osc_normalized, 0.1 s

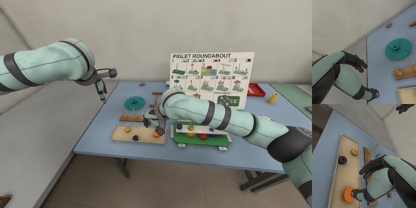R 507 107 76, -1 -1 -100, 47 88 -1, 35, tips 13 16 104, 20 63 106, 5 63 105. L 534 300 209, 0 0 -100, -84 -54 0, 50, tips 12 -8 105, 20 -71 105, 5 -71 105. Base. Head 11 26. Camera 229 19 469, 73 17 -67, 18 -98 -5

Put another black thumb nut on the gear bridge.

[-0.033, 0.095, -0.012, -0.005, -0.003, 0.117, 0.13, 0.000, 0.000, 0.000, 0.000, 0.000, 0.000, 0.000, 0.000, 0.000, 0.000, 0.000, 0.000, 0.000, 0.000, 0.000, -0.25, 0.000, 0.000, 0.000, 0.000, 0.000, 0.000, 0.000, 0.000, 0.000, 0.000, 0.000, 0.000, 0.000, 0.000]
